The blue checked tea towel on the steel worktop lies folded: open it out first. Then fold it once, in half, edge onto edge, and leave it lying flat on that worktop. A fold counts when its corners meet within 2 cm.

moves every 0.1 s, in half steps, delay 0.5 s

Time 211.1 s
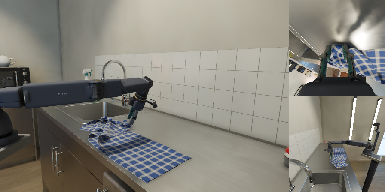C509 R484575501466590527523536409034e455527429

R383488475489466488500e500464470
R382500469491466492500e500472470
R383508465493468493500e500478476
R385514461497470494500e500482479
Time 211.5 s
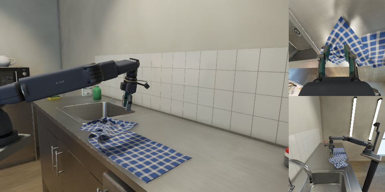C509 R476557501487598511539516409042e453513428

R399518463498472496500e500490482
R419520467499478499500e502496489
R449514479499488501500
R481506491500496503500
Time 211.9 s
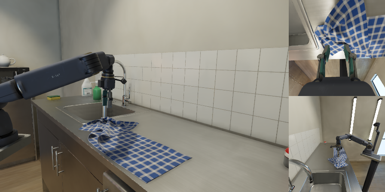C509 R450555496496600501562503422042e453504421

hold
hold
R502514504500520500500
R503532508500542500500
